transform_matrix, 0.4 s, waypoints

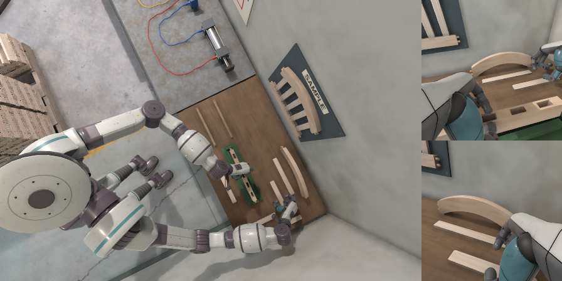R 610 -763 49, 14 37 -92, 94 -35 0, 23, tips 24 28 134, 25 88 135, 8 54 93. L 554 -496 84, -13 -41 -90, -95 32 0, 7, tips 24 -38 133, 27 -75 136, 9 -56 78. Base. Camera 514 -264 1407, 4 4 -100, 68 -73 0
right matrix: 0.319 0.937 0.140 0.610 0.860 -0.349 0.372 -0.763 0.397 0.002 -0.918 0.049; gripper: 0.023; thumb: 0.024 0.028 0.134; index: 0.025 0.088 0.135; middle: 0.008 0.054 0.093
left matrix: -0.286 -0.949 -0.135 0.554 -0.854 0.316 -0.413 -0.496 0.434 -0.003 -0.901 0.084; gripper: 0.007; thumb: 0.024 -0.038 0.133; index: 0.027 -0.075 0.136; middle: 0.009 -0.056 0.078
base: 0.000 0.000 0.000

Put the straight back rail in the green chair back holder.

right matrix: 0.319 0.937 0.140 0.610 0.860 -0.349 0.372 -0.763 0.398 0.002 -0.918 0.049; gripper: 0.024; thumb: 0.024 0.027 0.134; index: 0.024 0.088 0.135
left matrix: -0.286 -0.949 -0.135 0.554 -0.854 0.316 -0.413 -0.496 0.435 -0.003 -0.901 0.082; gripper: 0.000; thumb: 0.025 -0.049 0.128; index: 0.029 -0.063 0.130; middle: 0.009 -0.055 0.078
